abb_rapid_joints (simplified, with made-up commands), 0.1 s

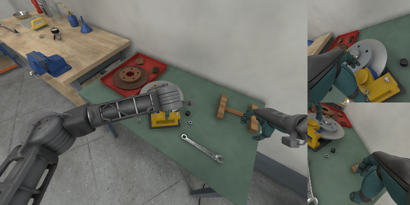R joints -8 95 14 128 77 -60 35, 468 -345 188, 0 -1 -100, 99 16 0, 51, tips 15 14 124, 23 80 125, 6 80 125, -10 40 66. L joints 80 15 -81 90 45 -90 81, 587 -25 127, -1 -2 -100, -99 -16 2, 94, tips 15 8 124, 24 -101 125, 7 -101 125, -10 -40 66. Torso joints 287. Base. Camera 235 5 624, 61 4 -79, 7 -100 0
T_ROB_R: MoveAbsJ [-8.2,94.9,13.9,127.9,76.7,-60.2,34.9], v10, fine, tool0;
T_ROB_R: g_MoveTo 50.9;
T_ROB_R: Set_thumb [14.8,13.7,124.2];
T_ROB_R: Set_index [23.5,79.7,125.4];
T_ROB_R: Set_middle [6.5,79.5,125.2];
T_ROB_R: Set_ring [-10.0,39.9,66.1];
T_ROB_L: MoveAbsJ [80.5,15.1,-81.4,90.1,45.1,-90.2,81.3], v10, fine, tool0;
T_ROB_L: g_MoveTo 93.6;
T_ROB_L: Set_thumb [15.0,7.5,124.2];
T_ROB_L: Set_index [24.0,-100.8,125.5];
T_ROB_L: Set_middle [6.5,-101.4,125.1];
T_ROB_L: Set_ring [-9.8,-40.0,65.7];
Set_torso [287.3];
Set_base [0.0,0.0,0.0];

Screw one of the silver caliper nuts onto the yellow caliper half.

T_ROB_R: g_MoveTo 51.4;
T_ROB_R: Set_thumb [14.8,13.8,124.3];
T_ROB_R: Set_index [23.4,80.4,125.4];
T_ROB_R: Set_middle [6.4,80.3,125.1];
T_ROB_R: Set_ring [-10.0,39.9,65.5];
T_ROB_L: MoveAbsJ [80.9,14.9,-81.0,89.9,45.5,-90.7,80.9], v60, fine, tool0;
T_ROB_L: g_MoveTo 93.7;
T_ROB_L: Set_thumb [14.9,7.5,124.2];
T_ROB_L: Set_index [24.0,-101.3,125.4];
T_ROB_L: Set_middle [6.5,-101.2,125.0];
Set_base [0.1,-0.1,0.0];
